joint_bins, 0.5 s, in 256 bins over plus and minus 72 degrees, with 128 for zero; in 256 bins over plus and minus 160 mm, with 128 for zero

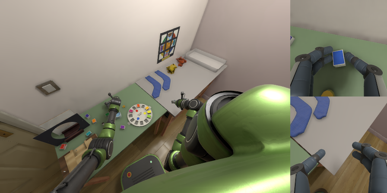R joints 54 -11 130 44 -94 61, 401 -500 941, 52 -48 -71, -51 -84 19, 60, tips 0 -39 145, 12 38 147, -12 38 147. L joints -24 30 54 -23 -37 136, 749 60 815, 54 56 -63, 54 -80 -25, 26, tips 0 22 146, 12 -21 147, -12 -21 147. Torso joints 612. Base. Camera 101 -34 1610, 55 -26 -79, -43 -90 0

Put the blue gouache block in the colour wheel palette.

128 128 128 128 128 128 121 128 128 128 128 128 128 128 128 128 128 128 127 128 129 129 10 128 124 126 128 131 127 128 132 127 128 128 128 128
